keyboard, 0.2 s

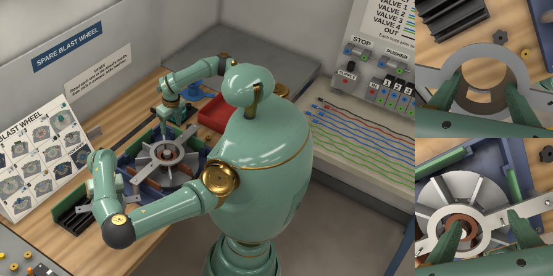R -77 1288 1424, 0 100 0, 69 0 72, 69. L -265 1299 1035, 0 100 1, 96 -1 29, 66. Base. Camera 1438, 3 69 73, 100 -5 0

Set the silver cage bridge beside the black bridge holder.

R> a9 f22 s46 q5 L> a19 f42 s34 e4 z11
